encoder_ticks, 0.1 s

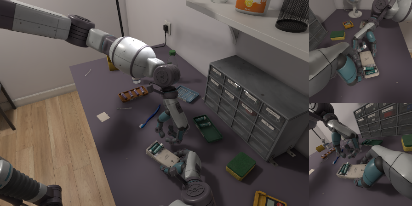R joints 28 29 -28 84 90 -58 -10, 591 -73 16, -39 68 -62, 87 50 0, 37, tips 23 19 153, 23 96 155, 9 56 78. L joints 66 34 -78 88 85 -57 0, 595 7 53, -46 -5 -89, -55 80 24, 0, tips 24 -42 134, 27 -71 135, 9 -55 93. Torso joints 547. Camera 412 -498 703, 21 73 -65, 95 -31 -3
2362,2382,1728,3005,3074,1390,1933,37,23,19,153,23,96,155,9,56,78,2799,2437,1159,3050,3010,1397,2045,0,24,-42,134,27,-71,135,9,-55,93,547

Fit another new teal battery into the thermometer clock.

2362,2382,1727,3003,3071,1390,1933,22,24,53,145,27,62,146,9,56,78,2807,2418,1163,3012,3056,1357,1980,0,24,-45,132,28,-68,133,9,-54,92,546
